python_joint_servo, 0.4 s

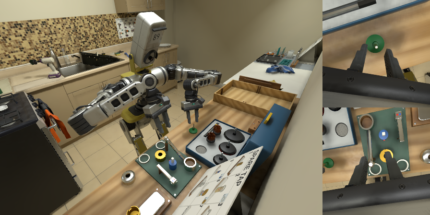R joints 98 47 -69 117 -91 102 -120, 426 -169 199, 34 5 -94, 14 -99 0, 35. L joints 82 37 -76 126 75 -93 61, 383 80 73, 26 -12 -96, -42 -91 0, 36. Torso joints 353. Base. Camera 810 -479 622, -66 52 -55, 65 76 -6
right.servo_j([1.716, 0.828, -1.205, 2.034, -1.580, 1.780, -2.093])
right.gripper.move(0.035)
left.servo_j([1.436, 0.653, -1.331, 2.197, 1.313, -1.619, 1.067])
left.gripper.move(0.036)
torso.move(0.353)
base.move(0.000, 0.000, 0.000)

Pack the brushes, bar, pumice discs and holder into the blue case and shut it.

left.servo_j([1.378, 0.646, -1.378, 2.171, 1.226, -1.571, 1.051])
